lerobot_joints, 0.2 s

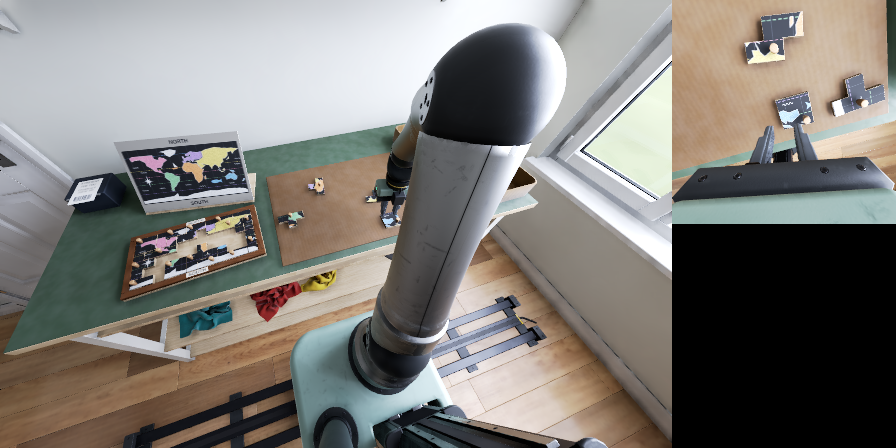R joints 22 13 -4 124 2 42 -15, 395 -173 75, 0 0 -100, -22 -98 0, 28. Torso joints 468. Base. Camera 3 128 631, 57 -18 -80, -30 -95 0
{"j1.pos": 22.0, "j2.pos": 13.4, "j3.pos": -4.4, "j4.pos": 124.3, "j5.pos": 1.7, "j6.pos": 42.3, "j7.pos": -15.1, "grip.pos": 25, "t1.pos": 468.3, "forward.pos": 0.0, "left.pos": 0.0, "turn_left.pos": 0.0}

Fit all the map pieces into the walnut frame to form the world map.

{"j1.pos": 28.1, "j2.pos": 16.6, "j3.pos": -5.3, "j4.pos": 120.2, "j5.pos": 2.3, "j6.pos": 43.4, "j7.pos": -27.0, "grip.pos": 25, "t1.pos": 468.3, "forward.pos": 0.0, "left.pos": 0.1, "turn_left.pos": 0.0}
